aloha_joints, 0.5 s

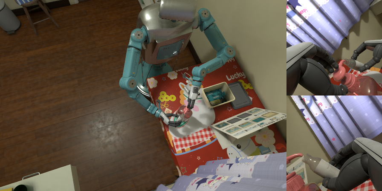R joints 81 36 -122 72 -84 -57 -115, 646 -148 825, 37 93 -5, 88 -34 32, 25, tips 15 25 124, 21 65 126, 4 66 126. L joints 84 17 -77 101 29 -63 55, 585 -64 911, 29 -19 -94, -80 50 -34, 41, tips 15 -19 124, 21 -75 125, 5 -75 125. Torso joints 209. Base. Camera 834 -537 2061, -34 17 -93, 39 92 3
[1.457, 0.303, -1.339, 1.766, 0.504, -1.099, 0.968, 0.43, 0.015, -0.019, 0.124, 0.021, -0.075, 0.125, 0.005, -0.075, 0.125, 1.406, 0.635, -2.133, 1.248, -1.460, -1.002, -2.004, 0.26, 0.015, 0.025, 0.124, 0.021, 0.065, 0.126, 0.004, 0.066, 0.126, 0.209, 0.000, 0.000, 0.000]

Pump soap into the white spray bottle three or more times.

[1.457, 0.302, -1.339, 1.765, 0.504, -1.099, 0.968, 0.42, 0.015, -0.019, 0.124, 0.021, -0.075, 0.125, 0.005, -0.075, 0.125, 1.407, 0.635, -2.133, 1.248, -1.460, -1.002, -2.004, 0.10, 0.017, 0.045, 0.119, 0.021, 0.052, 0.121, 0.004, 0.060, 0.123, 0.209, 0.000, 0.000, 0.000]
